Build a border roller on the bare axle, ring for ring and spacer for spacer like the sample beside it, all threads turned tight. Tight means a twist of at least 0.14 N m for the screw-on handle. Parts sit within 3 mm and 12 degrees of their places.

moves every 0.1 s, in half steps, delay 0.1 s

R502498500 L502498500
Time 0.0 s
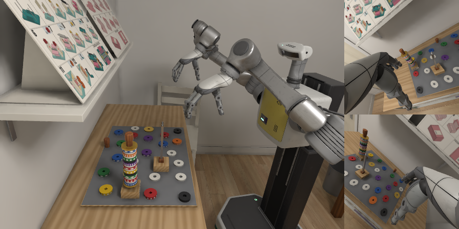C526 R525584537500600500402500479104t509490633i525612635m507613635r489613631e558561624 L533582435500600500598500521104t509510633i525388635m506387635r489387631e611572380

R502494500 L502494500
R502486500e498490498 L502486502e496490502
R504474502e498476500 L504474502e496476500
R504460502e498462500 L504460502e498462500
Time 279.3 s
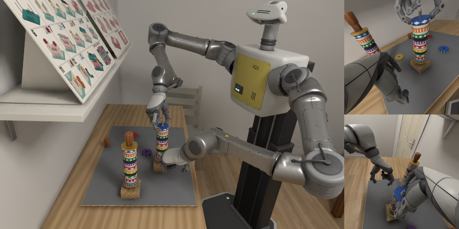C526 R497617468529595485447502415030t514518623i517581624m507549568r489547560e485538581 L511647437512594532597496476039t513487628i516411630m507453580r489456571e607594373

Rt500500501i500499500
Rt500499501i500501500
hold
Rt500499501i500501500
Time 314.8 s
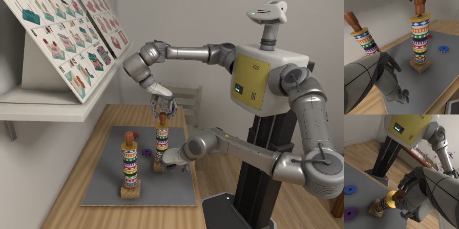C526 R497603469500600500600500504034t514525634i526575635m507576635r489543571e485554549 L510647437512594533597496476039t513487628i516411630m507453580r489456571e607594373

Ri500496500m500495500
Rt501504500i500496500m500495500
Rt501504500i500496500m500495500
Rt500499500i500496500m500498500
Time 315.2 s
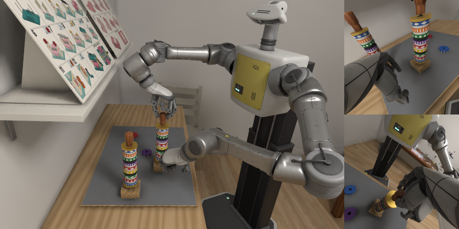C526 R497603469500600500600500504025t515529634i526570635m507570636r489543571e485554549 L511647437512594533597496476039t513487628i516411630m507453580r489456571e607594373

Ri500495500m500500499
Rt500504499i499499500m500497499
Rt501511498i499499499m500495498r500500498
Rt501512498i499498499r500500497
R501498503500504500500t501511498r500500497
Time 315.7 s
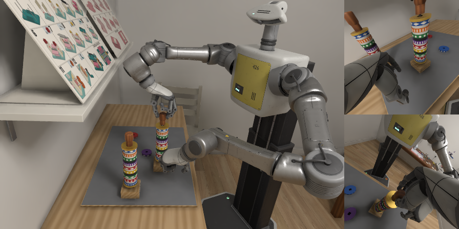C526 R497603469500600500600500504023t515530634i526569635m507569635r489543570e485554549 L511647437512594533597496476039t513487628i516411630m507453580r489456571e607594373

R503498503500518500500t501509498i499496499m500494498r500500497
R503500503500540500500t501509498r500500497
R502500505500574500500t501509498r500500497e491492570
R500500504500600500500t501510497r500501497
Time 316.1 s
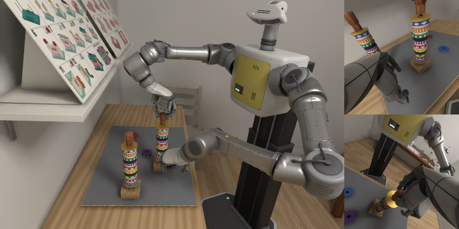C526 R497603469500600501599500484023t515530634i525569635m507569635r489544566e483553557 L510647437512594533597496476039t513487628i516411630m507453580r489456571e607594373

R500500504498612499500t501512497i500495499m500493498r500501497e496474600
R501500503497612501500t501513497r500501497
R501500503497606501500t501513497r500501497
R501500503497602501500t501513496m499492497
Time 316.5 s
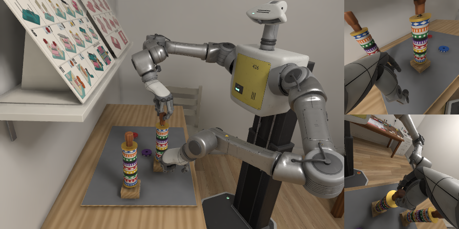C526 R497603469499600502559502419022t515531634i526569635m507569636r489545562e484546576 L511647437512594533597496476039t513487628i516411630m507453580r489456571e608594373

R503500503498598499500t501513496r500501499
R504500502496594500500t501513497r500501499e500522526
R504500502497598501500t501512497
R502500501497606501500t501512497
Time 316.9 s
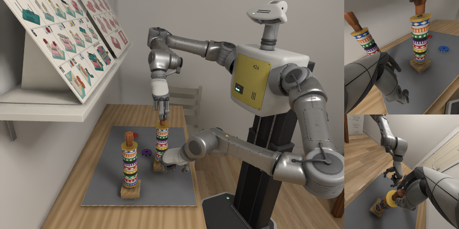C526 R497603469500600501493501400022t515531634i526569635m506569635r489546560e484546581 L511647437512594533597496476039t513487628i516411630m507453580r489456571e607594373

R502498501499612502500t501513497
R502498501499614502500t501513497
R502498501499614502500t501512497e500492400
R502498501501614503500t501512497e505480387
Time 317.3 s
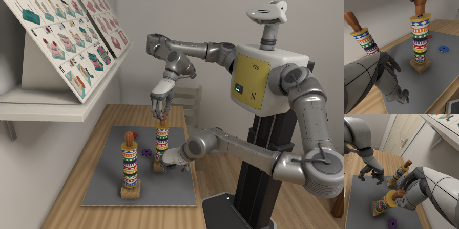C526 R497603469502600500424501435022t515531634i526569635m506569635r489546560e483549567 L510647437512594532597496476039t513487628i516411630m507453580r489456571e607594373

R502498501503598503500t501512497i499495498e513464395
R502498501503572503500t501512497e515452422
R501498503501542503500t501513497e515450452
R500496504502518501500t500513497
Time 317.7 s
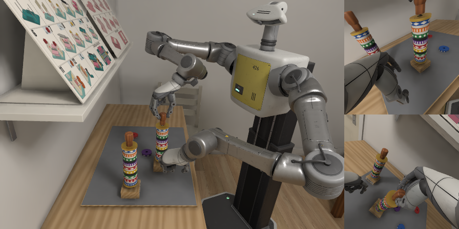C526 R497603469500600499400500491022t515531634i526569635m506569635r489546560e486540552 L510647437512594533597496475039t513487628i516411630m507453580r489456571e607594373

Rt500511497i499496499m500493497
Rt500508498i499497499m500494498
R501498503t500509498
Rt500509498
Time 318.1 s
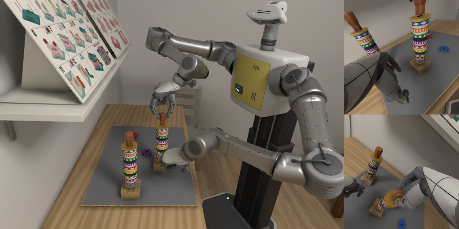C526 R497603469501600500400501495022t515530634i526569635m506569635r489546560e486539551 L510647437512594533597496476039t513487628i516411630m507453580r489456571e607594373

Rt500507499i499498500m500496499
Rt500502500i500499500m500498500
Rt500499500i501500500m500500499
Ri500501500m500500499
Rt500499500m500501500
Ri500502500m500501500
Rt500497500i500503500m500504500
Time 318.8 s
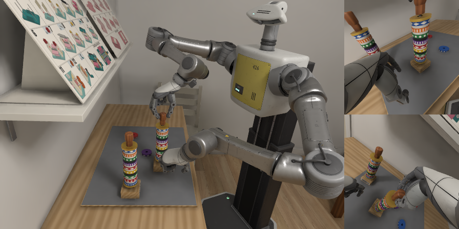C526 R497603469500600500400500495026t515528635i526571635m506571636r489546560e486539551 L511647437512594533597496476039t513487628i516411630m507453580r489456571e607594373

Rt499496500i500505500m500506500r500499503
Rt500497500r500498506
Rr500498508
Rr500498507
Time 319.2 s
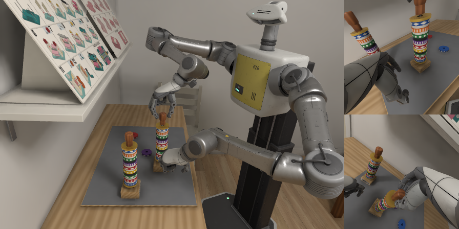C526 R497603469500600500400500495035t514525635i526575635m506576636r489544566e486539551 L511647437512594533597496476039t513487628i516411630m507453580r489456571e607594373

Rr500499505
R501498503499498502500
R501498503499486502500
R501498503500466500500r500500501
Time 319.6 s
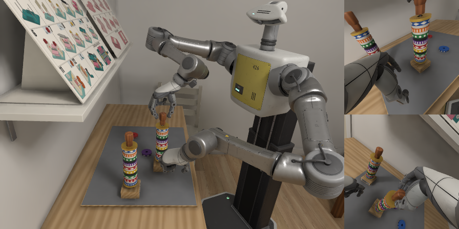C526 R497603469500600500400500491035t514525635i526576635m506576636r489543571e486539552 L511647437512594533597496476039t513487628i516411630m507453580r489456571e607594373

R501498503499432497500
R500498504499404497500e489514597
R501498507498390499500
R502498505497386501500e500508600
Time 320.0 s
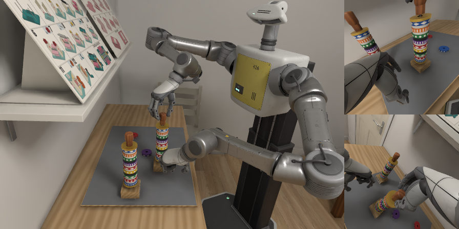C526 R497603469500600501423501436035t514525635i526576635m506576636r489543571e484541568 L510647437512594532597496476039t513487628i516411630m507453580r489456571e607594373

R503500503498386499500
R501498503499388497500
R501496503497398497500e512454529
R499496502496410498500
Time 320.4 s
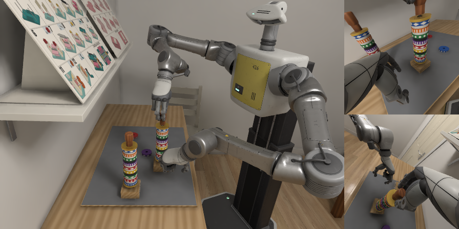C526 R497603469500600502492502400035t514525635i526576635m506576636r489543571e486536580 L510647437512594532597496476039t513487628i516411630m507453580r489456571e607594373

R498494499496416498500e500492485
R500496500498412499500e485556472
R504498502499406497500
R503498503501398498500
